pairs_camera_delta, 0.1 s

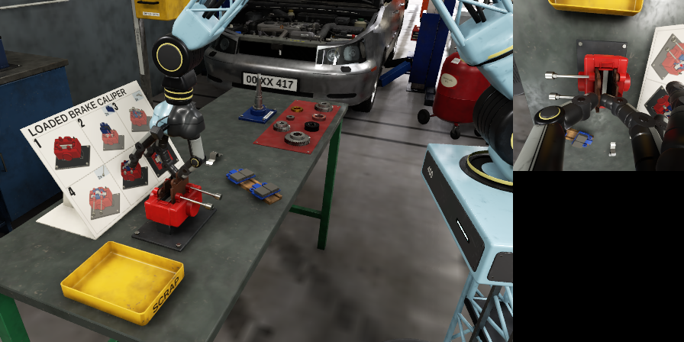R -184 -2 940, -10 85 52, -92 -28 27, 0, tips 0 -11 175, 30 108 169, 0 10 178, -30 108 170. Base. Camera 620, 2 -87 -48

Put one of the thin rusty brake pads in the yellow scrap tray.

position x=+0 y=-36 z=-21 rotation rx=+0.0 ry=+0.1 rz=-0.1 grip=+1 thumb thumb_x=+0 thumb_y=+20 thumb_z=-11 index index_x=+0 index_y=-8 index_z=+5 middle middle_x=+0 middle_y=-32 middle_z=-18 ring ring_x=+0 ring_y=+2 ring_z=-1 | base forward=+0 left=+0 turn_left=+0.0
